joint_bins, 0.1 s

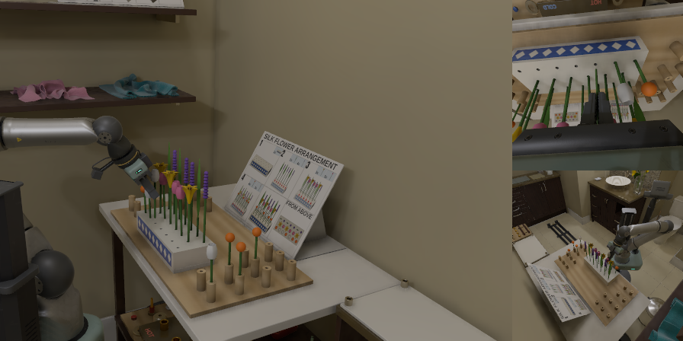R joints 93 -47 31 130 37 63 -27, 295 -162 163, 38 -38 -85, 72 70 1, 3. Torso joints 320. Camera -920 -733 670, 93 21 -31, 24 -97 4

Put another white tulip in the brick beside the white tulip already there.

128 128 128 128 128 128 128 1 128
